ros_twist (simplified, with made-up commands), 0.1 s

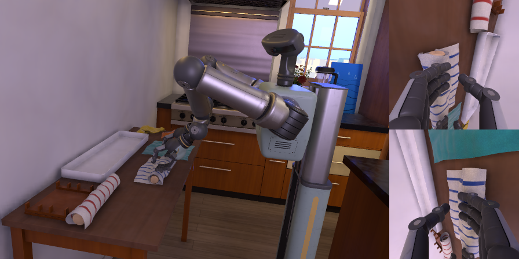R 536 -100 77, 68 -1 -73, -73 0 -68, 15, tips 0 -17 144, 23 16 146, 0 16 146, -23 15 146. L 534 73 77, 69 -2 -72, 72 -1 69, 15, tips 0 18 145, 23 -15 147, 0 -15 147, -23 -15 147. Base. Camera 268 1153 545, 11 -96 -27, -99 -13 8

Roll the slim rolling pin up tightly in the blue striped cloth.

right_twist: {linear: {x: -0.002, y: 0.005, z: -0.009}, angular: {x: -0.02, y: -0.18, z: 0.00}}
right_gripper: {position: 0.012}
right_thumb: {thumb_x: 0.000, thumb_y: 0.027, thumb_z: -0.004}
right_index: {index_x: 0.000, index_y: -0.014, index_z: -0.005}
right_middle: {middle_x: 0.000, middle_y: 0.000, middle_z: 0.000}
right_ring: {ring_x: 0.000, ring_y: -0.018, ring_z: -0.004}
left_twist: {linear: {x: 0.002, y: 0.003, z: -0.011}, angular: {x: 0.04, y: -0.15, z: 0.00}}
left_gripper: {position: 0.010}
left_thumb: {thumb_x: 0.000, thumb_y: 0.060, thumb_z: 0.020}
left_index: {index_x: 0.000, index_y: -0.027, index_z: 0.011}
left_middle: {middle_x: 0.000, middle_y: -0.027, middle_z: 0.011}
left_ring: {ring_x: 0.000, ring_y: -0.027, ring_z: 0.011}
cmd_vel: {linear: {x: 0.000, y: 0.000}, angular: {z: 0.00}}
